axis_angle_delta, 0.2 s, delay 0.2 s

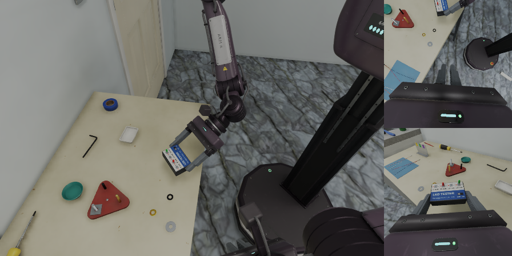R 539 -220 102, 86 -6 -51, -7 -100 1, 84. L 617 73 217, -18 -46 -87, -93 36 0, 10. Camera 759 113 698, -40 -51 -76, -80 60 1

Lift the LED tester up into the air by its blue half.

right position: 0.8 8.8 0.7; rotation: 0.01 -0.01 1.00 31.5; gripper: 7.5
left position: -0.1 0.0 0.0; rotation: 0.65 -0.70 0.29 0.1
